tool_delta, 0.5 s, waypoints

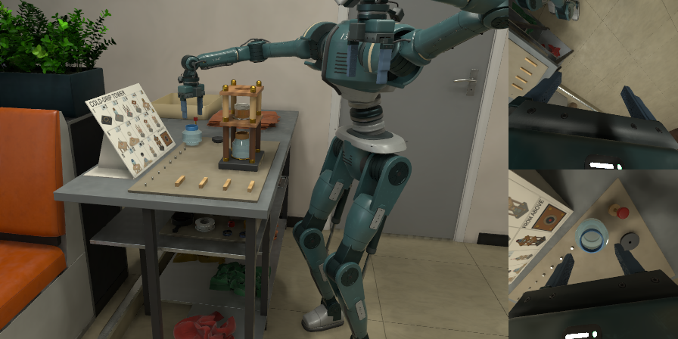R -255 388 1753, 1 100 0, 63 -1 78, 75. L 259 121 989, 0 100 0, 35 0 -94, 110. Base. Camera 534, 1 34 94, 100 -2 0

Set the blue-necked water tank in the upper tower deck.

R505497554501501501500 L500500500 B500500500
